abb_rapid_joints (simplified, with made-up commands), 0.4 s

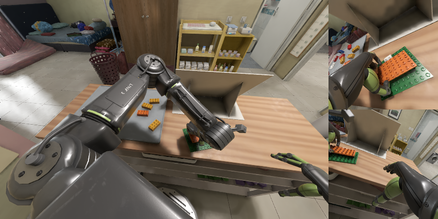R joints -13 57 12 132 -110 53 -166, 391 -242 71, 15 39 -91, 91 31 28, 96, tips 15 -12 123, 21 106 124, 4 106 125, -13 107 122, -28 104 102. L joints 96 14 -110 117 65 -102 149, 402 59 32, 4 -2 -100, -72 -69 -2, 36, tips 16 -13 111, 15 -82 113, 6 -45 63, -10 -42 56, -22 -41 51. Torso joints 340. Base. Head 33 47. Camera 88 42 508, 57 38 -73, 55 -84 0
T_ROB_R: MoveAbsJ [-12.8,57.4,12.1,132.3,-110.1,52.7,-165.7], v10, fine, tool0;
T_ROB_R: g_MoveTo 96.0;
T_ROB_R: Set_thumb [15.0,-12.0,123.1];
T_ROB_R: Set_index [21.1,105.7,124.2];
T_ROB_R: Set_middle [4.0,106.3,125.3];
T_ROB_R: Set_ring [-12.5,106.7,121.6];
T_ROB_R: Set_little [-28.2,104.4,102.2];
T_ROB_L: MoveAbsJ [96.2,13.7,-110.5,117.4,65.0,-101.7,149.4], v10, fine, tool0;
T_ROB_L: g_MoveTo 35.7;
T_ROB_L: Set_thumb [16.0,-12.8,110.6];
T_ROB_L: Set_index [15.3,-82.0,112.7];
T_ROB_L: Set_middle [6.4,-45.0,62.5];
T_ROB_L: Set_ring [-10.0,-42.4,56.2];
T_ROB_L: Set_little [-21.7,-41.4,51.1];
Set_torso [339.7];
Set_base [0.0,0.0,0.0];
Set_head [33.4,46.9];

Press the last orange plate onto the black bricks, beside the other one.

T_ROB_R: MoveAbsJ [-12.9,57.4,12.0,132.2,-110.1,52.6,-165.9], v10, fine, tool0;
T_ROB_L: MoveAbsJ [99.0,14.8,-108.7,118.6,67.9,-102.2,148.3], v60, fine, tool0;
T_ROB_L: g_MoveTo 46.1;
T_ROB_L: Set_thumb [16.3,-4.0,123.1];
T_ROB_L: Set_index [15.8,-89.6,125.4];
T_ROB_L: Set_middle [6.4,-44.0,67.6];
T_ROB_L: Set_ring [-10.0,-42.4,59.2];
T_ROB_L: Set_little [-21.7,-41.4,54.1];
Set_torso [340.9];
